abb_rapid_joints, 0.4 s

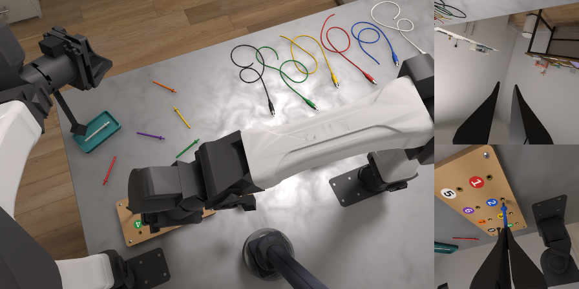R joints 80 20 93 37 90 0, 135 139 81, 8 50 -86, -98 17 1, 4. L joints 1 -3 122 1 45 -18, 462 181 159, 60 -72 -36, 75 66 -8, 20. Camera 29 104 667, 34 -14 -93, -36 -93 1
T_ROB_R: MoveAbsJ [80.2,19.9,92.7,36.8,89.8,0.3], vmax, fine, tool0;
T_ROB_R: g_MoveTo 3.7;
T_ROB_L: MoveAbsJ [1.2,-2.7,122.4,1.1,45.2,-17.6], vmax, fine, tool0;
T_ROB_L: g_MoveTo 19.7;

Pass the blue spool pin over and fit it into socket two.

T_ROB_R: MoveAbsJ [80.2,20.3,93.3,36.1,89.8,0.3], vmax, fine, tool0;
T_ROB_R: g_MoveTo 0.0;
T_ROB_L: g_MoveTo 19.5;
